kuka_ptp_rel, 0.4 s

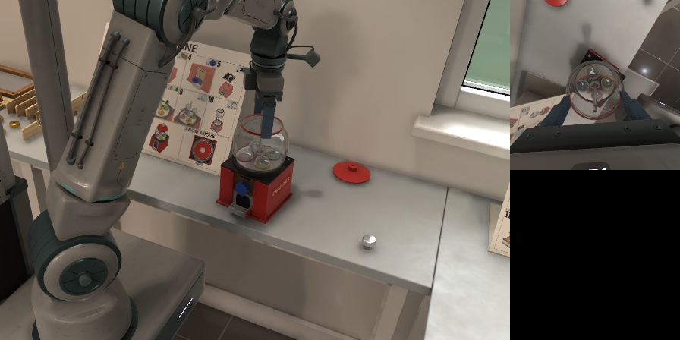R joints -51 19 32 97 -10 67 -125, 171 467 207, -1 0 -100, 51 -86 0, 87. Torso joints 394. Base. Camera 479 -426 718, -28 78 -56, 92 38 7

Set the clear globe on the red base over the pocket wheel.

PTP_REL {A1 0.11, A2 -0.03, A3 0.00, A4 0.12, A5 0.04, A6 -0.09, A7 -0.12}
GRIP(99.7)
